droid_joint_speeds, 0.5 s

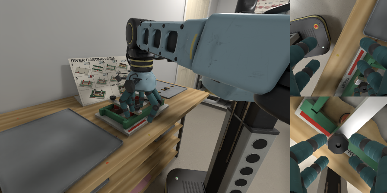R joints 85 6 -85 86 85 -94 157, 433 55 118, 0 0 -100, 20 -98 0, 30, tips 19 -23 131, 19 23 131, -19 23 131, -19 -23 131. L joints 96 67 -87 124 -84 96 45, 393 238 171, 0 0 -100, 98 -22 0, 56, tips 19 36 131, 19 -36 131, -19 -36 131, -19 36 131. Torso joints 707. Base. Camera 351 587 376, 8 -92 -39, -99 -10 4

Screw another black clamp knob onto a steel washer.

[0.02, 0.53, 0.03, 0.56, 0.07, -0.03, -1.00, 0.60, 0.000, -0.011, 0.000, 0.000, 0.009, 0.000, 0.000, 0.010, 0.000, 0.000, -0.009, 0.000, -0.01, 0.00, -0.01, 0.00, -0.01, -0.01, 0.00, 0.50, 0.000, 0.000, 0.000, 0.000, 0.000, 0.000, 0.000, 0.000, 0.000, 0.000, 0.000, 0.000, 0.004, 0.000, 0.000, 0.000]
